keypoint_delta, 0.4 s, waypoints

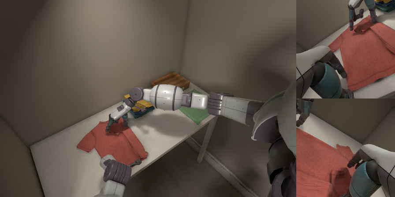R -203 887 704, -19 98 -7, -89 -20 -41, 65, tips 16 3 155, 21 122 155, 9 55 89. L -187 882 410, -2 100 1, 65 2 -76, 20, tips 21 -30 154, 23 -86 155, 9 -54 93. Base. Camera 1701, -1 68 73, 100 2 0

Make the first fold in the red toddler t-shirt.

R489506496550504521476502487t512461487i500507498m500500503 L500500502502500496496500503t500500500i500500500m500500500 B500500500
